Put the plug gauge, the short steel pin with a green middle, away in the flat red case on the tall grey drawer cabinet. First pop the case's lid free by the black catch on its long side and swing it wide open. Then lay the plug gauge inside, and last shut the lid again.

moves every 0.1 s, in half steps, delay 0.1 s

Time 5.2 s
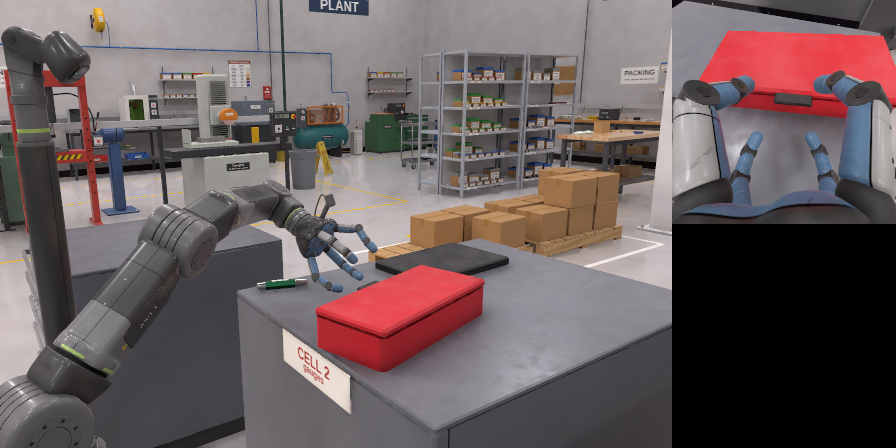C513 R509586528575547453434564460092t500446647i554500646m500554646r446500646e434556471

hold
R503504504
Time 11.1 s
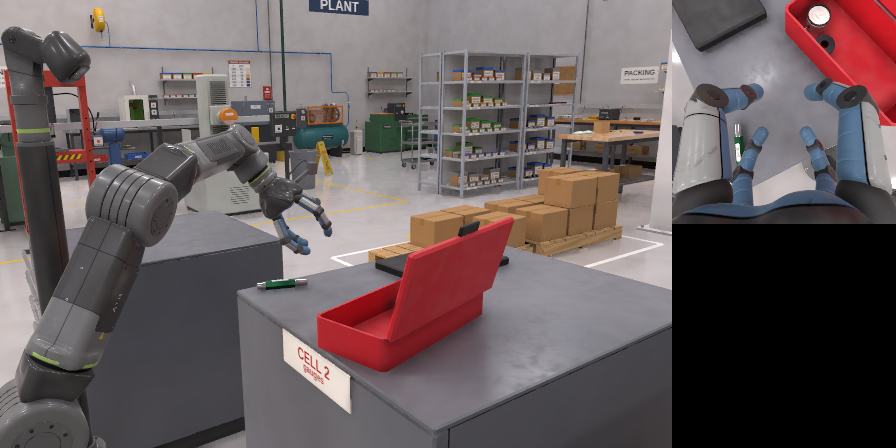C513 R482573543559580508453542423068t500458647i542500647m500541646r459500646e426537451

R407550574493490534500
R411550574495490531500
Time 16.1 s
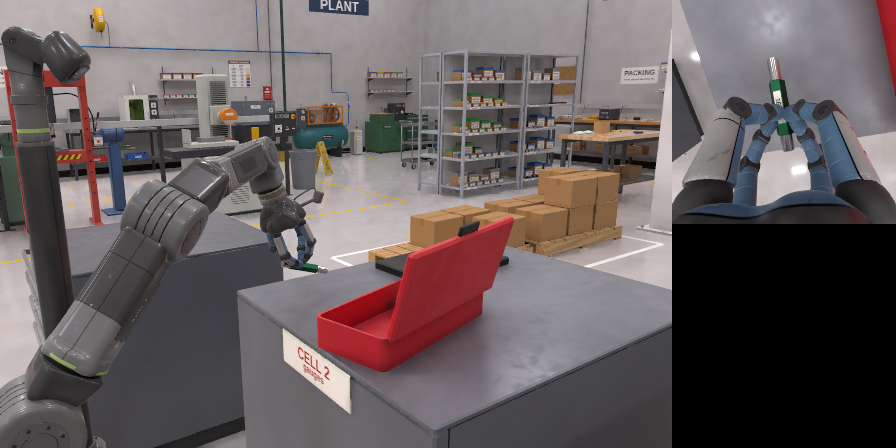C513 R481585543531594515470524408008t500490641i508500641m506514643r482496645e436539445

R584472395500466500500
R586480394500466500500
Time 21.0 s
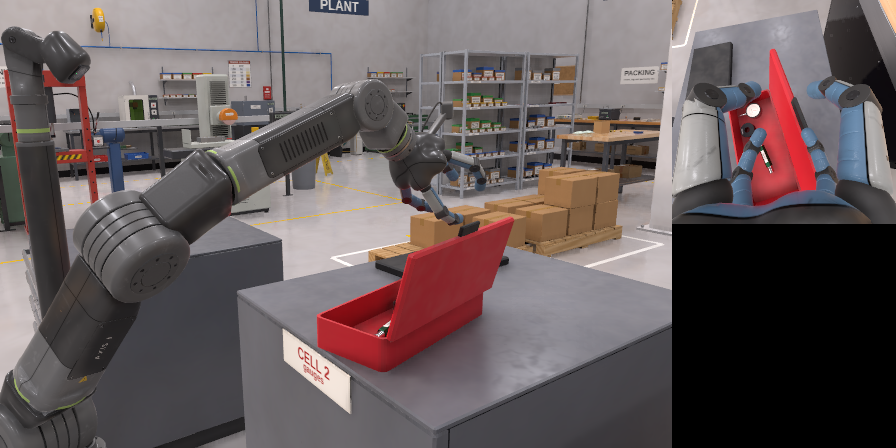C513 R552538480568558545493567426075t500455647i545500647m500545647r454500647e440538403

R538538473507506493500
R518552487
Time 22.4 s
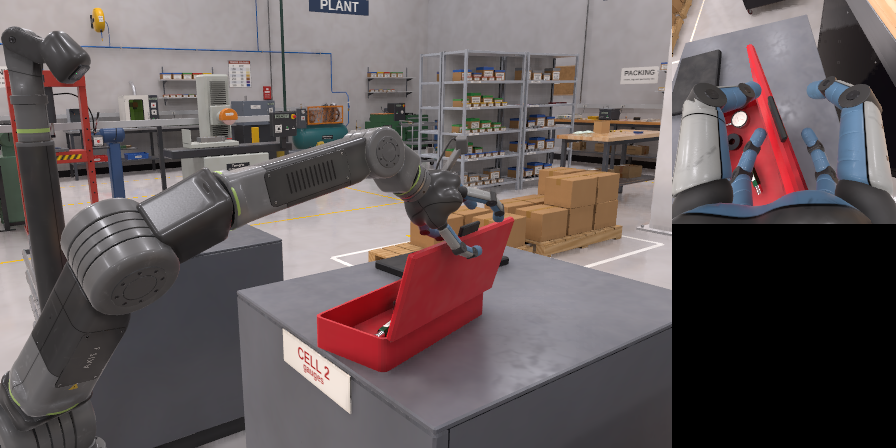C513 R555551478571554545494568427071t500456646i543500646m500543647r456500646e438539398

R456490552477484494500t500501501i499500501m500499501r501500501e486484527
R447492562470478493500t500501500i498500500m500498500r502500500
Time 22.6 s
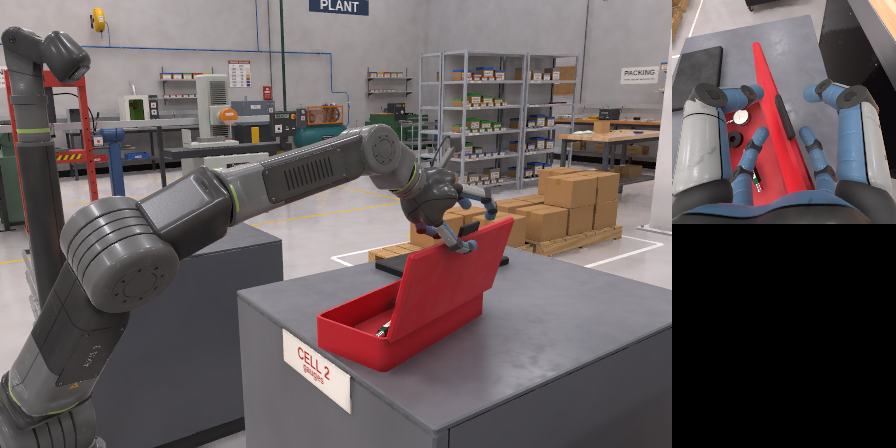C513 R552550481570555545498565424065t500459646i540500646m500540646r460500646e437538400

R446494566464478492500t500505500i492500499m500491499r508500499
R448502564462478492500t500511498i484500496m500483496r516500496
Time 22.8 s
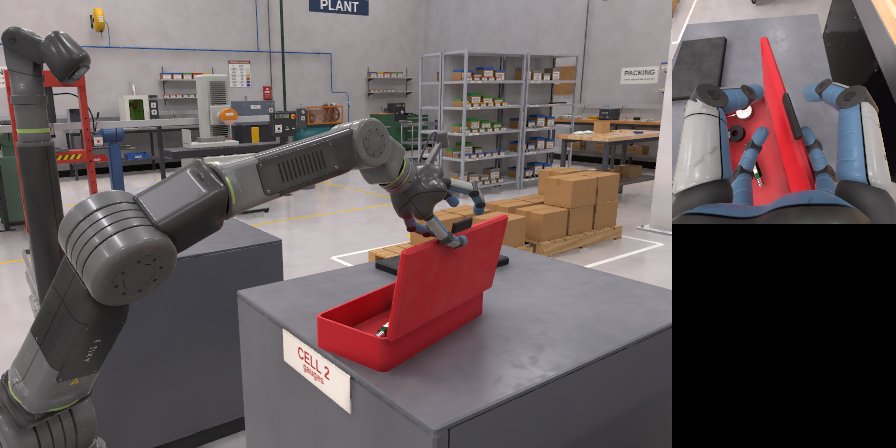C513 R548550486568558545504558419065t500459646i539500646m500540646r460500646e437536403

R448506564459478495500t500510498i486500496m500485496r514500496
R449514561459480497500t500511497i486500496m500485495r515500496
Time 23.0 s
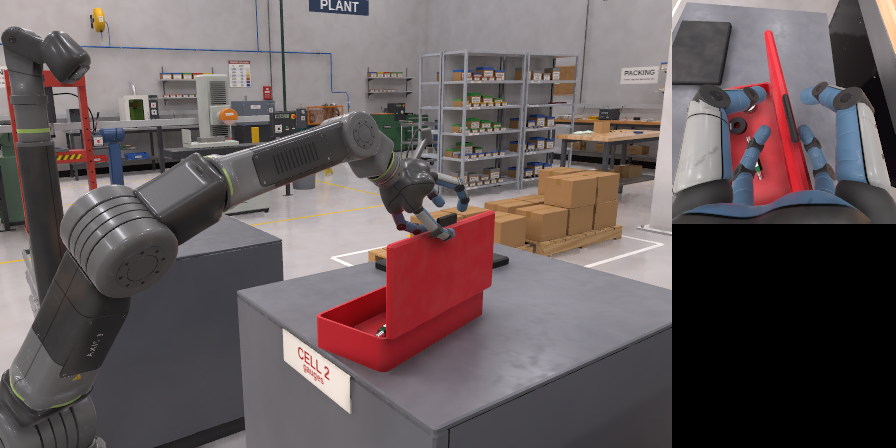C513 R543550491567561542511549413048t500466645i530500644m500530644r470500644e436536406

R449518561457482497500t500495502i509500503m500510503r491500503
R449524561455486497500m500513504
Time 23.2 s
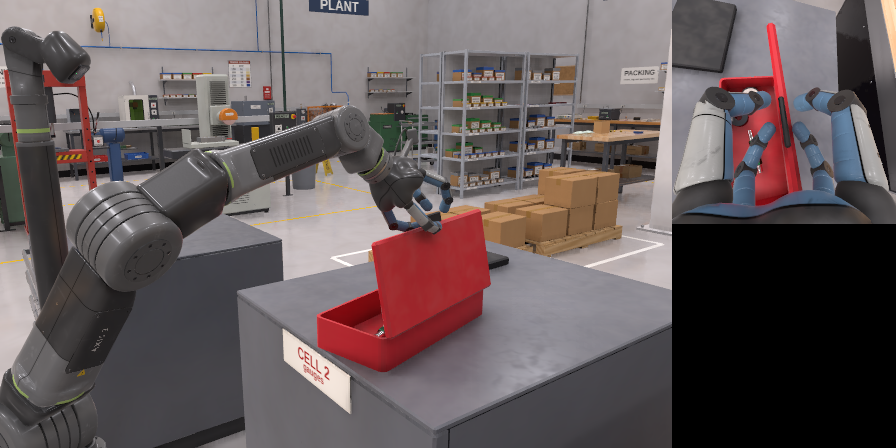C513 R539551497565565539516538409035t500472644i523500642m500523642r477500642e437535410

R451530561455490497500
R451536561453494500500
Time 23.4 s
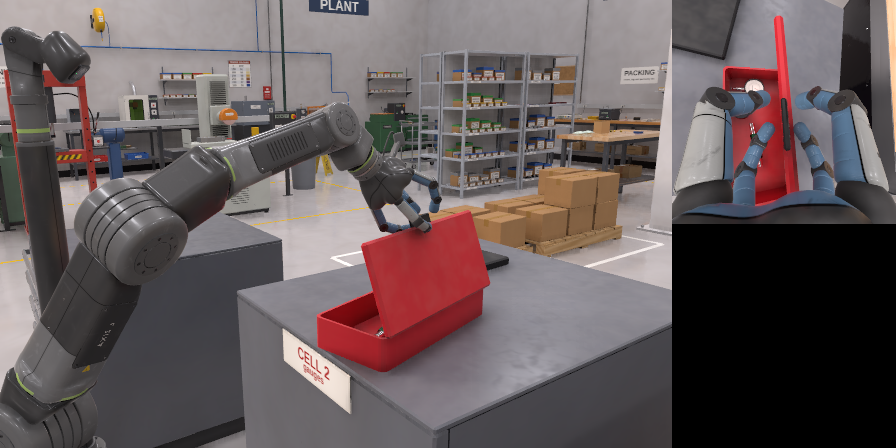C513 R535553501564569532520525405054t500464646i533500646m500534646r466500646e438535416

R453540559455498499500
R455546558456500501500
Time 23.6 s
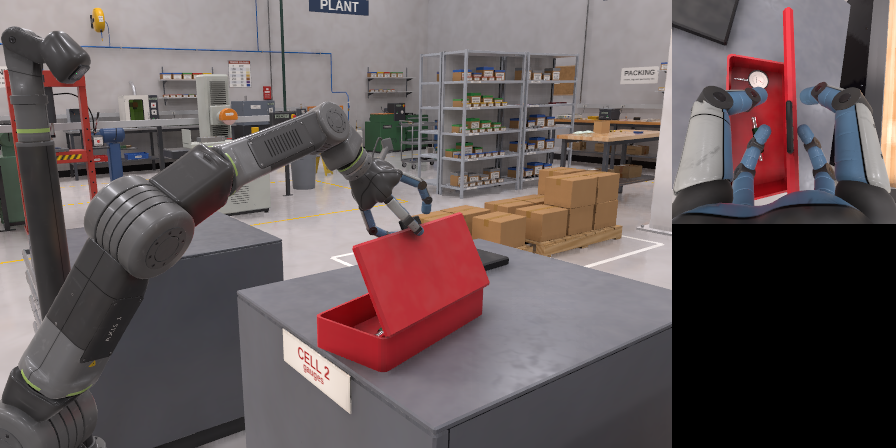C513 R531557506564573524522513403058t500463647i536500646m500536646r464500646e439536422

R456552554458504501500
R462558549458506501500
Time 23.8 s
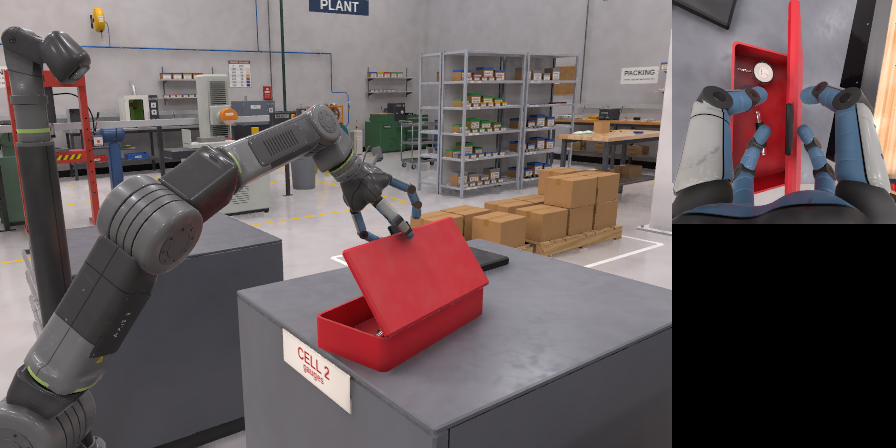C513 R527560511564576515522500402058t500463647i536500646m500537646r463500646e440537429

R465564544459510499500
R470568538461512498500
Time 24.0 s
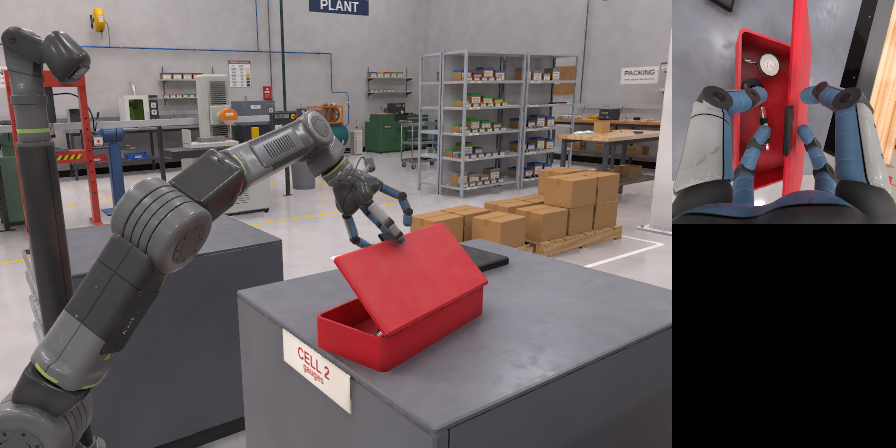C513 R524565514564577504520489403058t500463647i536500646m500537646r463500646e441540435

R475568533463514498500
R482564525469516497500
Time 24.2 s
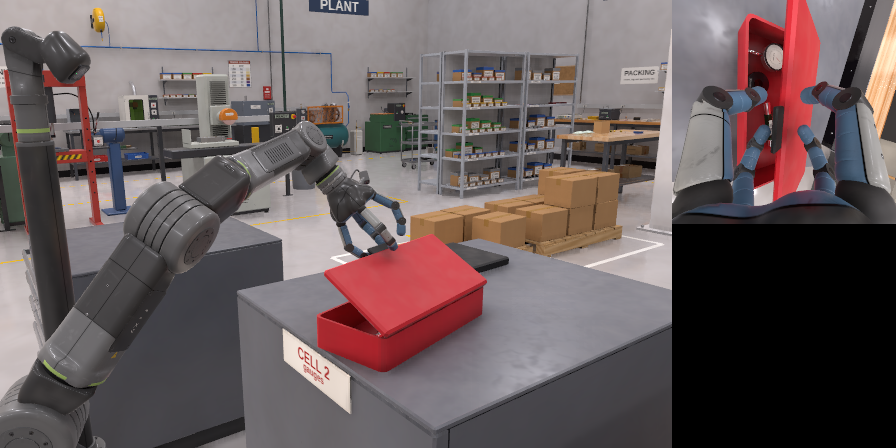C513 R522571517564576494517478404058t500463647i536500646m500537646r463500646e442542442

R487560520473516496500
R490554514479514495500
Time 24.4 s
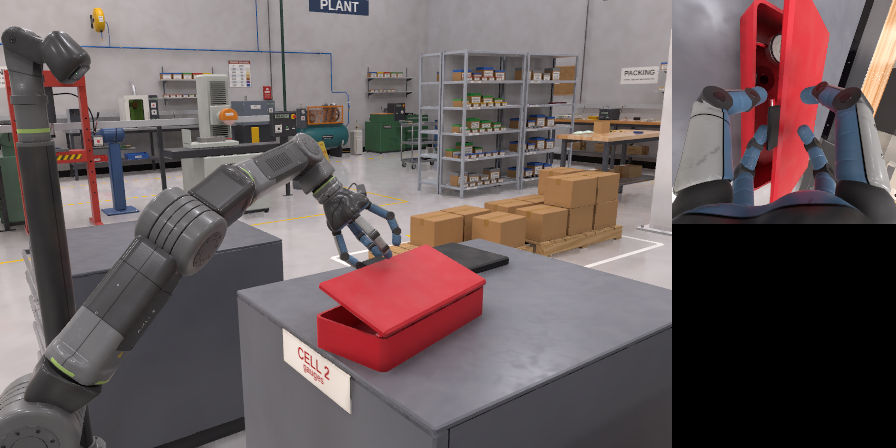C513 R520576519564575484512469406058t500463647i536500646m500537646r463500646e443546448

R493548509481512493500
R497542505485510492500
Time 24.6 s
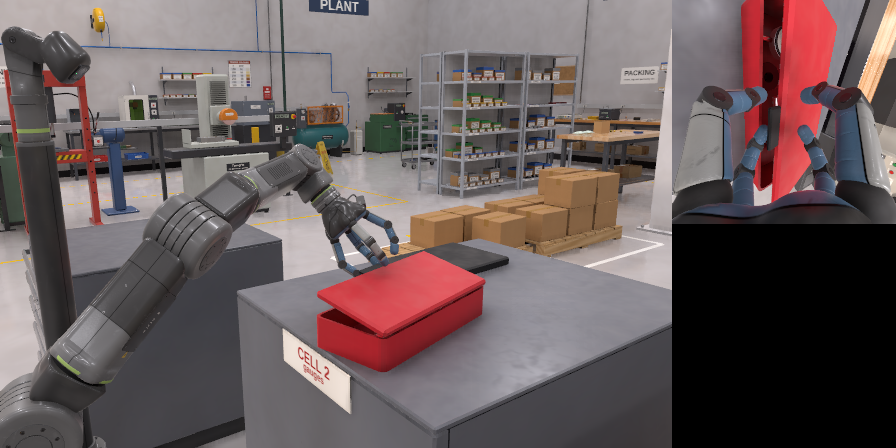C513 R519581520564573477508463407058t500463647i536500646m500537646r463500646e444548452

R497536505485508492500
R497536505486506490500
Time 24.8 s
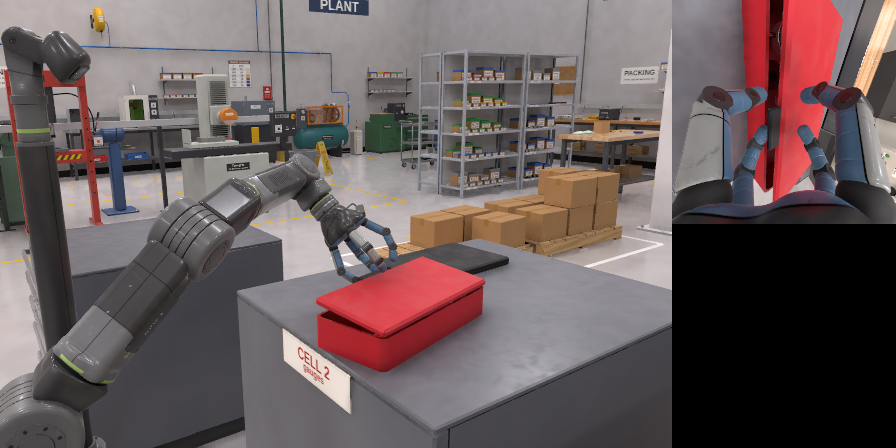C513 R519584520565570471505459409058t500463647i536500646m500537646r463500646e444550454

R497534505486504488500
R496534503488502488500
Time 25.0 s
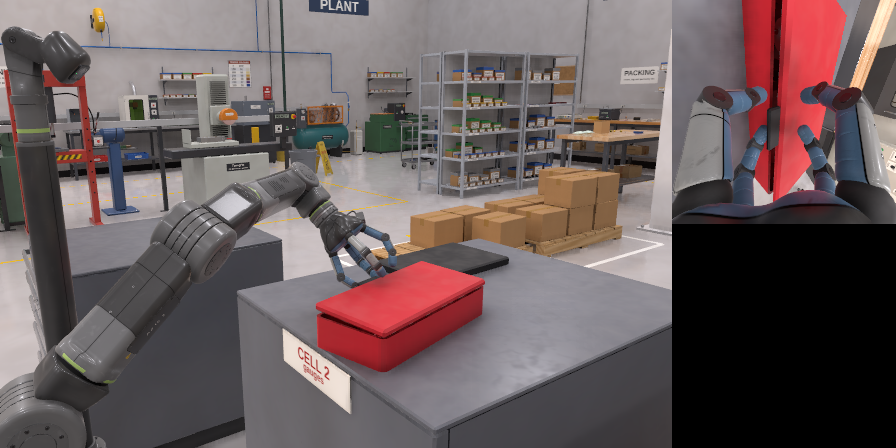C513 R519587520567567468502455411058t500463647i536500646m500537646r463500646e444551456

R496532503488500488500
R496526503490500489500
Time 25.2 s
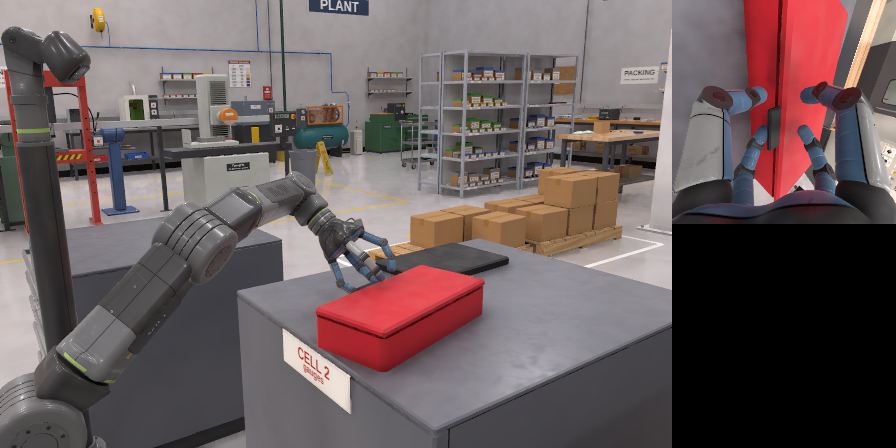C513 R519590520569564465500452412058t500463647i536500646m500537646r463500646e444551457

R498520502493500493500
R500512500495500497500
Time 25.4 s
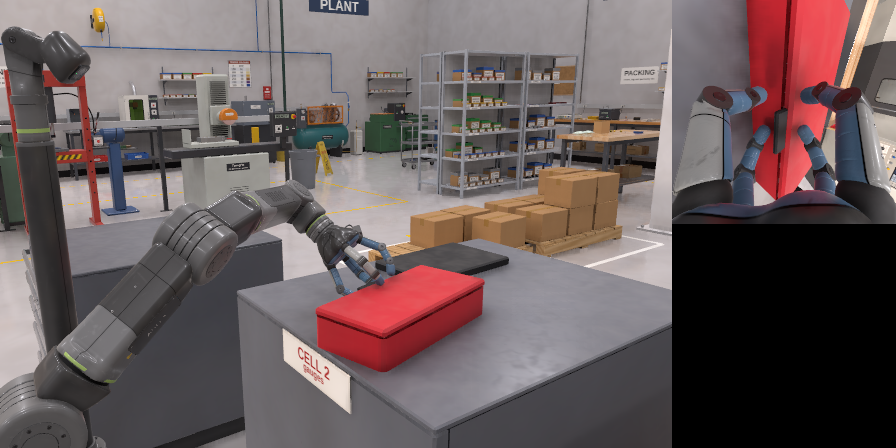C513 R518592521571560463498449414059t500463647i536500646m501538646r463500646e444552458

Rm498499500
Rm497498500
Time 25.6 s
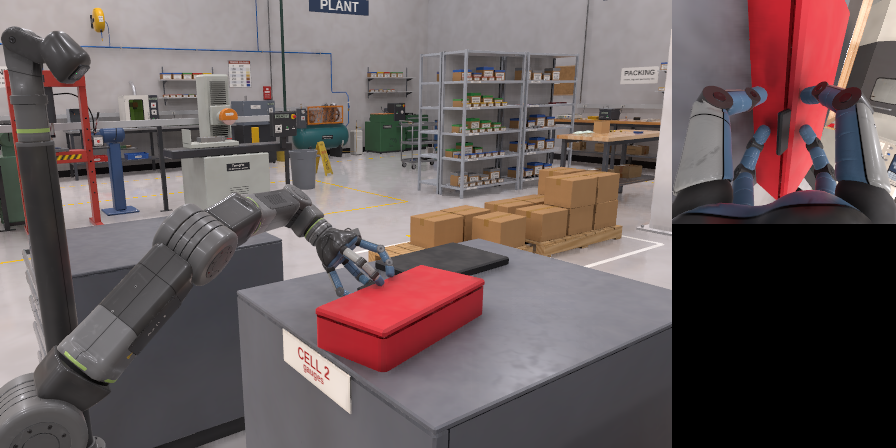C513 R518592521571559462497448415060t500463647i536500646m503539646r463500646e444552458

Rm496498500
Rm495497500
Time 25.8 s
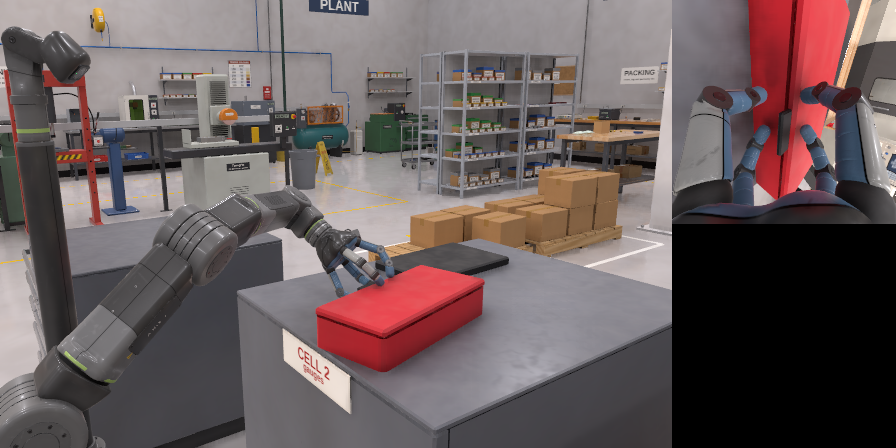C513 R518592521572558462497447415060t500463647i536500646m503539646r463500646e444552458

hold
R498502502t500494500i507500500m494503500r494500500
R495498505t500489500i512500500m494510500r489500500
R484494513t500495500i506500500m493505500r495500500
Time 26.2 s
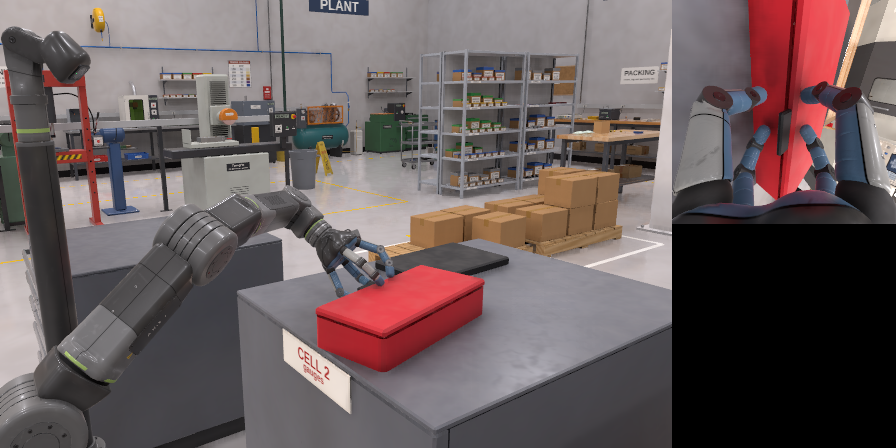C513 R518592521572558462498447415065t500460647i539500646m502540647r460500646e444552458

R469486521t500494500i507500500m495508500r493500500
R458476529t500491500i510500500m501510500r490500500
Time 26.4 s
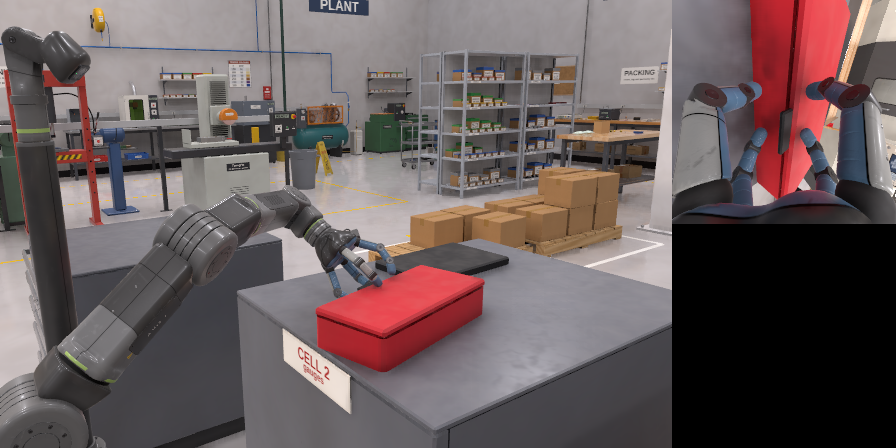C513 R517592522571559462498448415074t500455647i545500646m497545647r455500646e443552459

R451462535t500487500i513500500m504513500r487500500
R451446537m504509500
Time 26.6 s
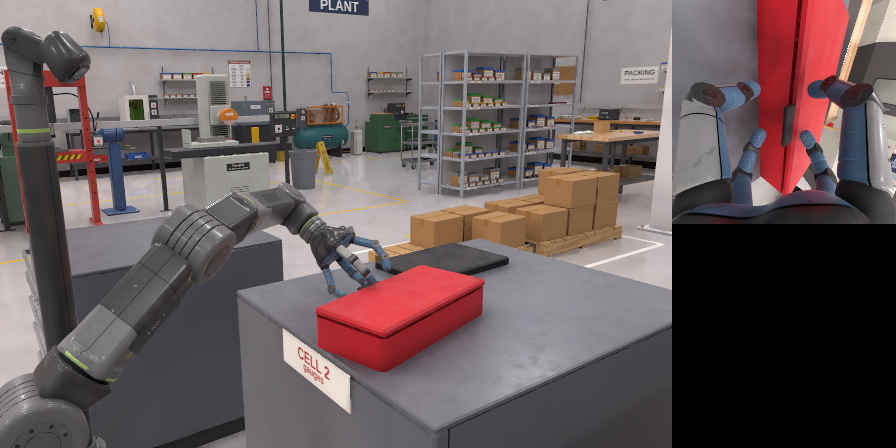C513 R513590524571559462498448415086t500449647i550500646m497551647r450500647e441552461

R451434535
R458432529
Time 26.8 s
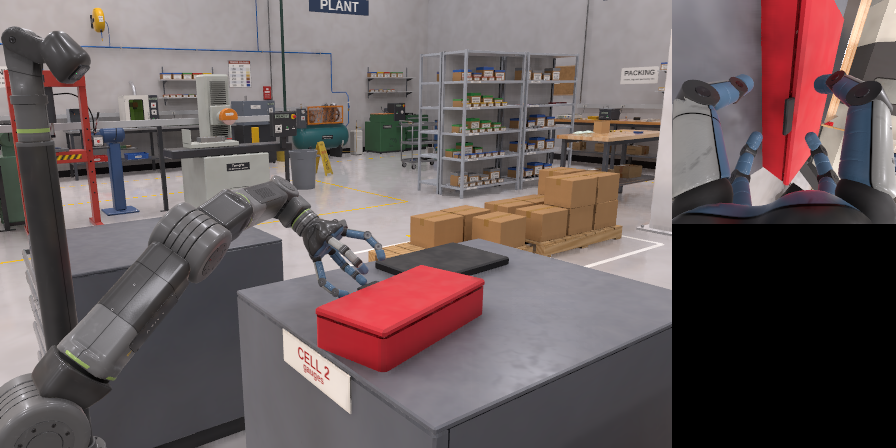C513 R509585527571559462498448415099t500443647i557500646m500557647r443500647e439552464

R466440524
R476458516
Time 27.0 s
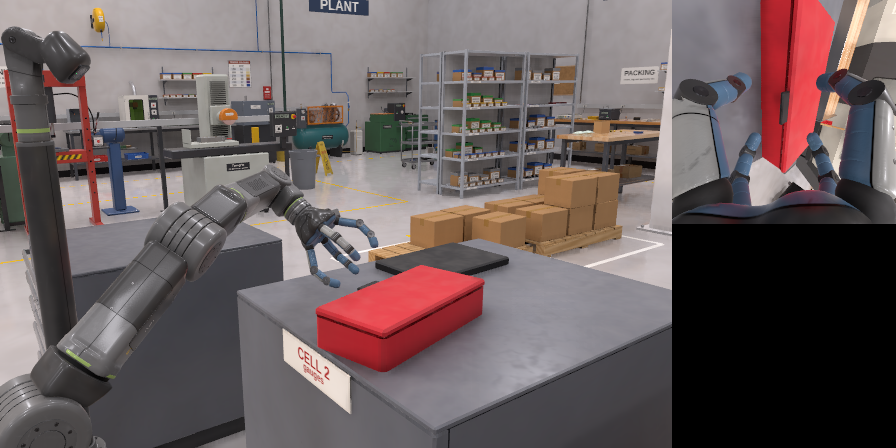C513 R506579530571559462498448414100t500442647i558500646m500558647r443500646e437553466

hold
R494492503
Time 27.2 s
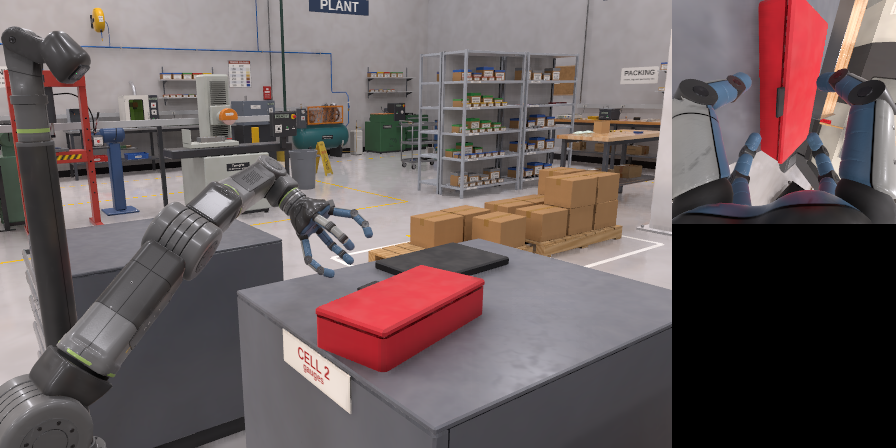C513 R504576531571559462498448414100t500442647i558500646m500558647r442500646e435553468

hold
R500498500
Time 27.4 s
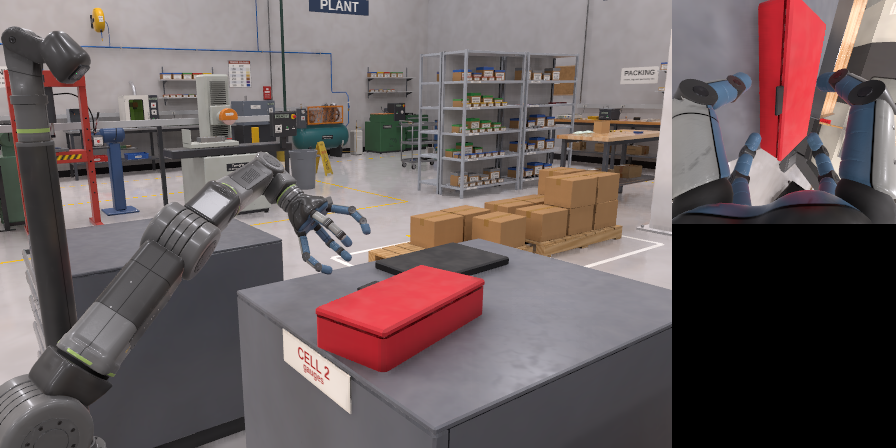C513 R503575531571559462498448415100t500442647i558500646m500558647r442500646e435553468

hold
hold
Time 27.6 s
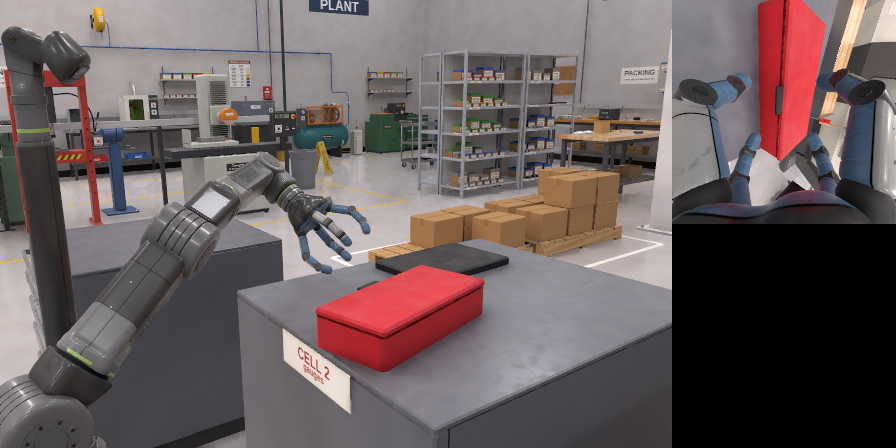C513 R503575531571559462498448415100t500442647i558500646m500558647r442500646e435553468

hold
hold
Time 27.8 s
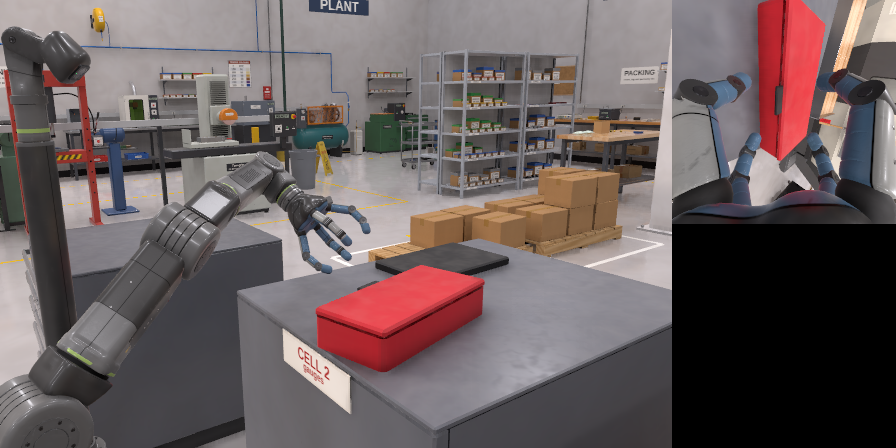C513 R503575531571559462498448415100t500442647i558500646m500558647r442500646e435553468

hold
hold
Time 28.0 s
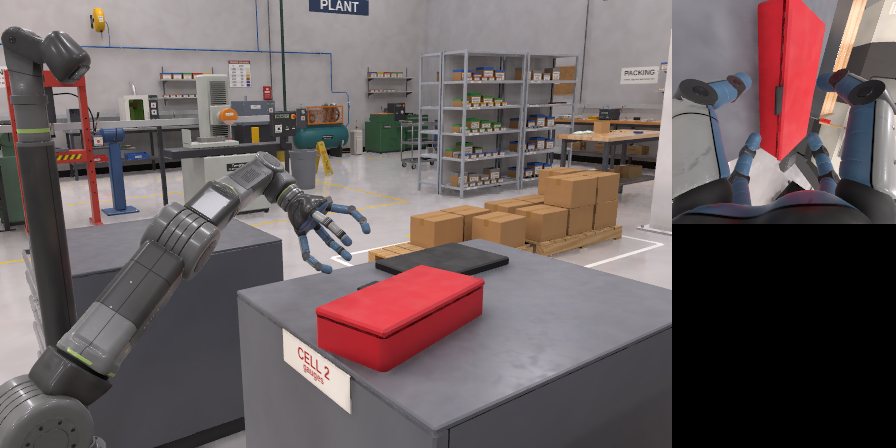C513 R503575531571559462498448415100t500442647i558500646m500558647r442500646e435553468

hold
hold
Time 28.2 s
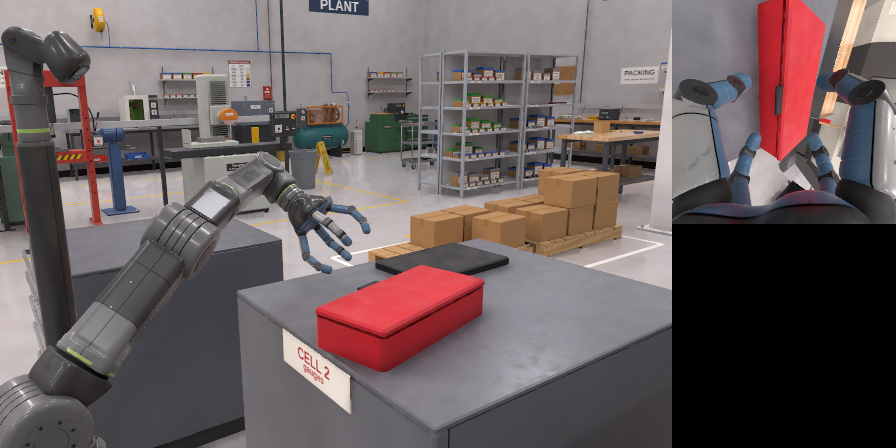C513 R503575531571559462498448415100t500442647i558500646m500558647r442500646e435553468

hold
hold
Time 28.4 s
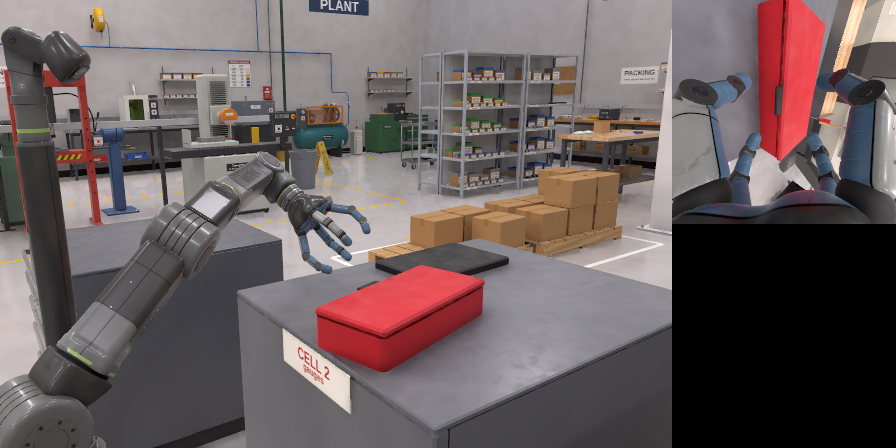C513 R503575531571559462498448415100t500442647i558500646m500558647r442500646e435553468

done
